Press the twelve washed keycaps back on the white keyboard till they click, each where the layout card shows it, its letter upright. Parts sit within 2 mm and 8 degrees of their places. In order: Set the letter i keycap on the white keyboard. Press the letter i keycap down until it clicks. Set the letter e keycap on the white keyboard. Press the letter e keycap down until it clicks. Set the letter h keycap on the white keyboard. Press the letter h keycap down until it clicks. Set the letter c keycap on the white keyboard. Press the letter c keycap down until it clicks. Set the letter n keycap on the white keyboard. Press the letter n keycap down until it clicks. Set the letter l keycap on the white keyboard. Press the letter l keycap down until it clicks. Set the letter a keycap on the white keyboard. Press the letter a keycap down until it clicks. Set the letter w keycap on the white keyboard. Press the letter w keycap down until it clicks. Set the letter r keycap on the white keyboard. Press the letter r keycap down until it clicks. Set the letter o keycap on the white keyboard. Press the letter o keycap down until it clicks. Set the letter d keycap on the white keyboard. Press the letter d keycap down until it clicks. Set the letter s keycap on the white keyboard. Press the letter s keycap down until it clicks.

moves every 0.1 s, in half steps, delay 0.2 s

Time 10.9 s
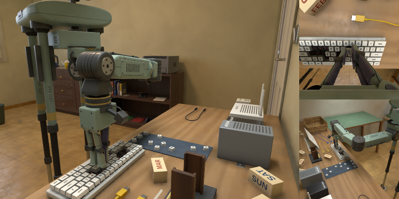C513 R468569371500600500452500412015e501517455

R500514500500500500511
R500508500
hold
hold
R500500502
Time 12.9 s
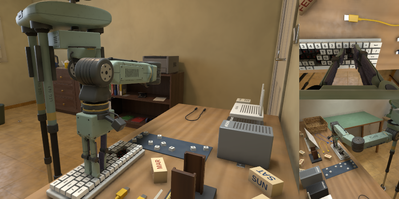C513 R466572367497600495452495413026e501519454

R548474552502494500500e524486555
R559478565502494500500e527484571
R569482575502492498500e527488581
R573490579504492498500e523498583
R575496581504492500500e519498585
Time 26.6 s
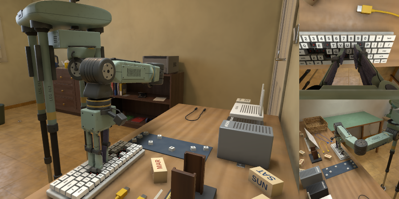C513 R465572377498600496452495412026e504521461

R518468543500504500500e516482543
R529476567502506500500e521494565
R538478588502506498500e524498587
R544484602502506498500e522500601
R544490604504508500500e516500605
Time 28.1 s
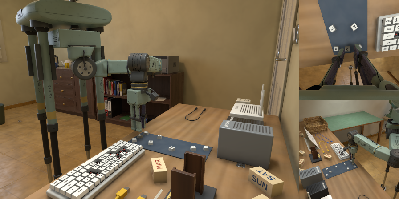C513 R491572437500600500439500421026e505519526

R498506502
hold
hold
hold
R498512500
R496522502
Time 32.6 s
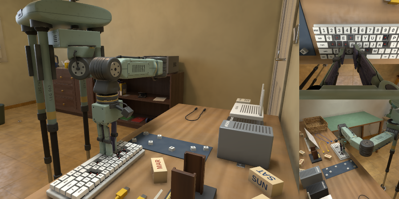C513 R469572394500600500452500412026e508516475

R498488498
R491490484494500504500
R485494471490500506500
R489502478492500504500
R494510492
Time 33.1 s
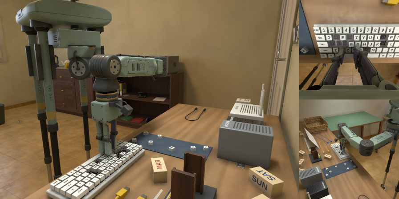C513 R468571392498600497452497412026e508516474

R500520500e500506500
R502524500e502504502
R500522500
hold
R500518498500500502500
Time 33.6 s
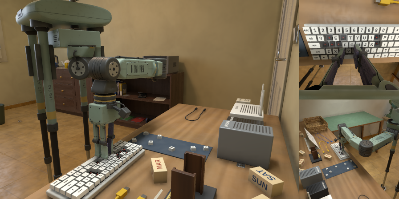C513 R467572390498600495452494413026e508517474

hold
R500514498
R500496498
R502476500
R513466513498494500500
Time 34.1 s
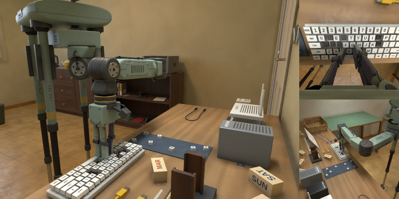C513 R467572390498600496452495412026e508517474

R529468529500488500500
R548472546502482500500e510480558
R566476561502476500500
R573484569504474498500
R577494575504472498500e503498584
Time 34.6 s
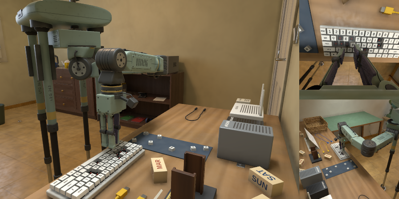C513 R475565397498600496461495408026e510513486

R577506575504472500500e498498588
R577516573504472500500e495504584
R564526561504476498500e493512566
R550532548504480498500e492514548
R531532531504484500500e497512528
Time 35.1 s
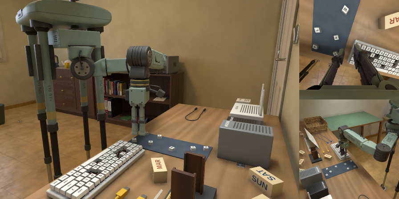C513 R496566417499600498487498401026e509514509

R517530517502490500500
R506520506500496498500
R498516502
hold
hold
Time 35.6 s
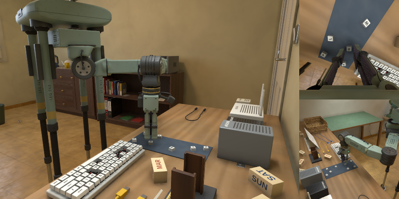C513 R502573423500600500497500400026e508517513

hold
hold
R498512500
R498524500
R500524500
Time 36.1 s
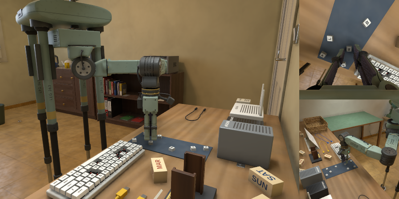C513 R501575423500600500497500400026e508518513

R500516500500502500485
R500510500
hold
R500502500
hold
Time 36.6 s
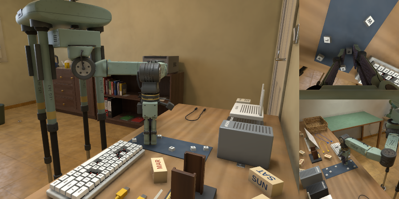C513 R501578423500600500496500400016e508520513

hold
R500502500500500500495
R500502500500500500504
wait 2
R500484500
R498468498500498500500
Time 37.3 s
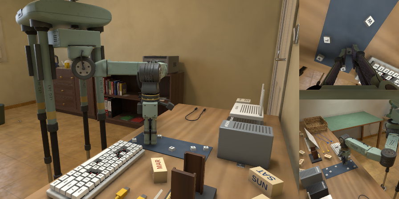C513 R501578423500600500496500400015e508520513

R487460485500486500500
R471462469502472500500
R450460446502456500500e509466432
R435464429500446500500e507464418
R423468415498438500500e502468400
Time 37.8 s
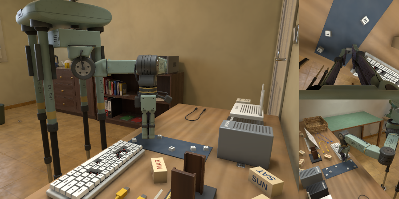C513 R497569418500600500511500401015e510514505

R420478411500434502500e496476394
R416490410500434502500e489482389
R418498411498436500500e481486389
R425508419498442500500e478492403
R441514433498452500500
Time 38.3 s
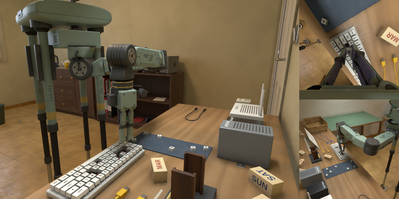C513 R475563395500600501565501424015e508508475

R460520454498464500500
R475520473498476500500
R488516490498488500500
R498512498
R500508500
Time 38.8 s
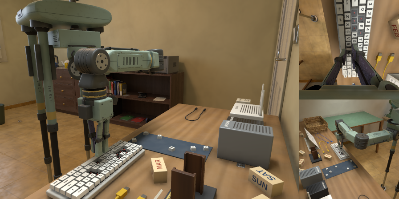C513 R463567381500600500587500451015e503509462

hold
hold
hold
R500508500
R500516500
R500518500
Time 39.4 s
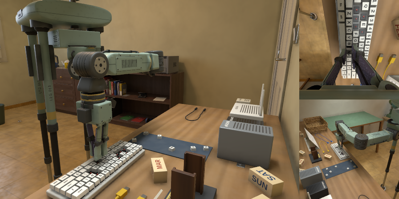C513 R462569381500600500588500452015e504510462

R500514500500500500511
hold
R500502500
hold
hold
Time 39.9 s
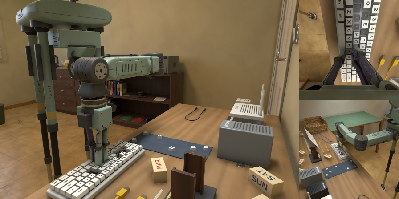C513 R462572381500600500588500452025e504512462

R500494500
R504488498
R516488491498500494500e498480500
R529494485494500490500
R520502489
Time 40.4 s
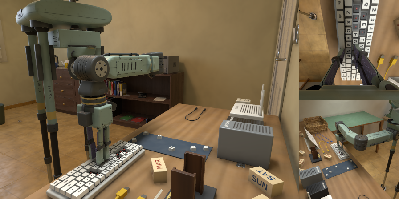C513 R464571380502600499588498452026e503509462

R508510496498500498500
R502520500
R500524500
R500522500
hold
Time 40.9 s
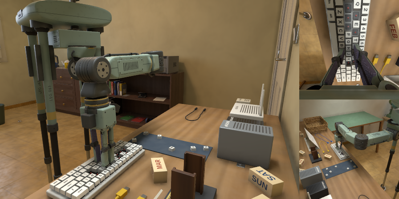C513 R467572379505600497587494452026e504510462

hold
hold
R504496498
R506476502
R517466519500496498500
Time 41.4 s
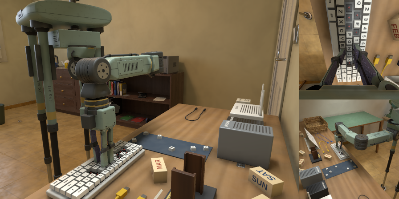C513 R467572379504600498587495452026e504510462

R530468541500492500500e514478547
R549476566500488502500e521482575
R565478585500484502500e524488601
R572484597502482502500e519494611
R576490601502482502500e513502619
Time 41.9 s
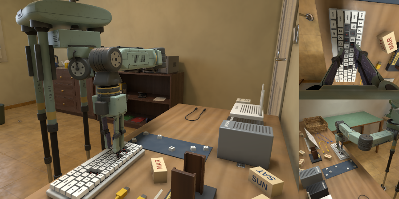C513 R477565392504600498591495459026e508506478

R576496601502482504500e505506620
R576502603504482504500e495504614
R576510603504482502500e487506610
R576516599502482502500e482512605
R565524585502484502500
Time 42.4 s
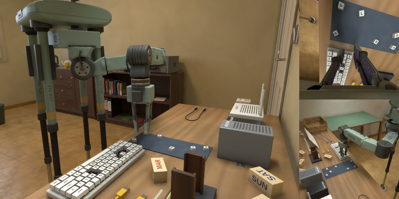C513 R498564421502600499597498476026e508507511

R551530568502488502500
R536532548502490502500
R521528527
R510520510
R502512500500498500500
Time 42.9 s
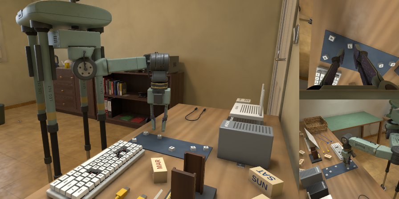C513 R510572437500600500599500486026e504513527

R498506498
hold
R500500498
hold
hold
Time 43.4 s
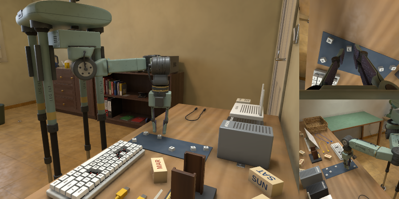C513 R510573437499600500599500487026e504514527

hold
R500512500
R500522500
R500522500e500506502
R498518500500498500485
R500510500
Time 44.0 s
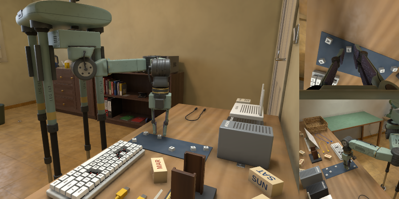C513 R511576437500600500599500487026e504515527

R500504500
R500502500
hold
hold
R500486500500500500495
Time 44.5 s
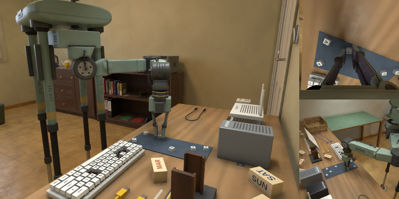C513 R511578437500600500599500488015e504516527

R498470498500504500500
R487464483500518500500
R472466461500534500500
R457468438502552500500e519476435
R445468422500566500500e519476417
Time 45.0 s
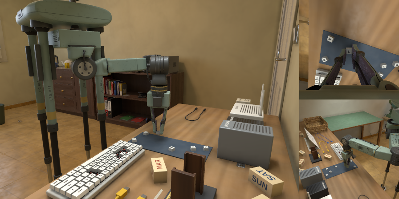C513 R506570431500600500595500470015e506513523

R436472409498574500500e518486403
R430478403500578500500e515492391
R428484401500578500500e509498386
R428488401498578500500e501502388
R428492399498580500500e493500388
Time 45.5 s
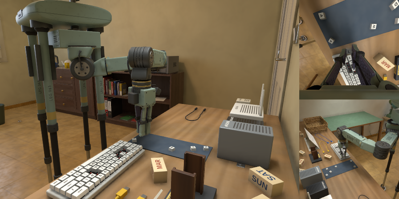C513 R490564408500600501558501418015e510509496

R426496399498580500500e483504381
R426502399498580500500e475508383
R430508403498578500500e468506393
R438512413498570500500e466506407
R449514428498558500500e467510423
